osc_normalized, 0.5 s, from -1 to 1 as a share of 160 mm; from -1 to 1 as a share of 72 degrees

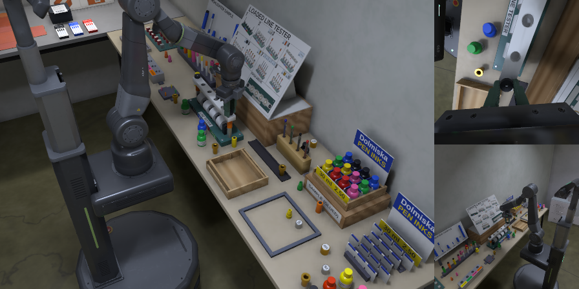R 440 -47 148, 0 0 -100, 93 38 0, 24. Base. Camera -170 -1174 1088, 33 68 -65, 89 -45 -1

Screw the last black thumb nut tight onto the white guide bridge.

[0.000, 0.002, 0.000, 0.000, 0.000, -0.663, 0.67, 0.000, 0.000, 0.000]
